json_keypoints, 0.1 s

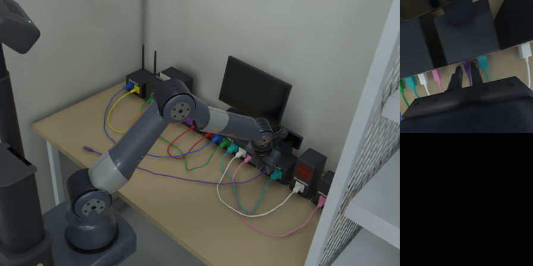R 628 -239 849, 38 -1 -93, -1 -100 0, 21. Base. Camera -528 -834 1969, 62 48 -61, 66 -75 8
{"arm": {"points": [582.7, -237.8, 960.6, 628.3, -217.9, 849.4, 627.7, -259.1, 849.5]}, "base": [0.0, 0.0, 0.000]}

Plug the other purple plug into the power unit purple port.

{"arm": {"points": [562.6, -235.6, 987.9, 608.1, -215.3, 876.8, 607.9, -256.5, 876.9]}, "base": [0.1, -0.1, 0.000]}
